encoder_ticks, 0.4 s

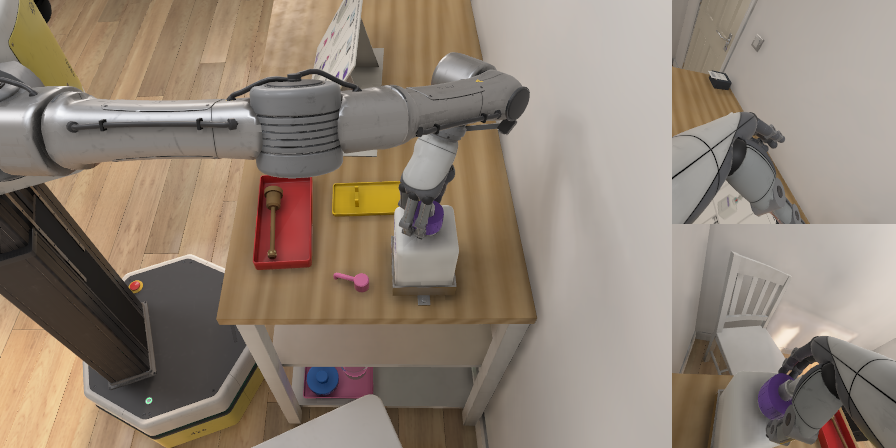R joints 86 46 -106 52 -76 103 -18, 652 -343 189, 0 0 -100, -81 -59 0, 63, tips 12 11 134, 26 90 136, 7 90 135, -11 44 70. L joints 39 60 -10 128 -132 72 -56, 609 174 449, 51 -79 -34, -78 -59 19, 104, tips 9 10 133, 25 -112 135, 7 -113 135, -11 -113 131. Torso joints 763. Base. Camera 379 -828 927, 13 57 -81, 95 -32 -8
3030,2570,847,2641,1181,3221,1840,63,12,11,134,26,90,136,7,90,135,-11,44,70,2495,2732,1935,3506,547,2871,1415,104,9,10,133,25,-112,135,7,-113,135,-11,-113,131,763,0,0,2048

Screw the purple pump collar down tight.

3103,2652,804,2938,929,3041,1540,63,12,11,134,26,89,136,7,90,135,-11,44,71,2496,2732,1935,3506,547,2871,1415,104,9,10,133,25,-112,135,7,-113,135,-11,-113,131,763,0,0,2048
